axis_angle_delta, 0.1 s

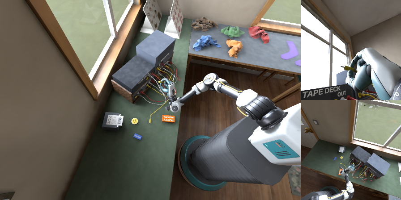R 187 -699 245, 21 -98 5, -48 -6 88, 1, tips 17 35 106, 19 56 108, 7 45 62, -10 43 56, -22 42 51. Base. Camera 619 -270 1054, -30 -37 -88, -81 58 3

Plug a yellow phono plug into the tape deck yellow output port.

position: -0.7 -1.3 -2.4; rotation: 0.84 -0.20 -0.50 11.0; gripper: 0.0; thumb: 0.1 0.5 -0.2; index: 0.1 -0.5 -0.3; middle: 0.0 0.0 0.0; ring: 0.0 0.0 0.0; little: 0.0 0.0 0.0
base: 0.0 0.0 0.0
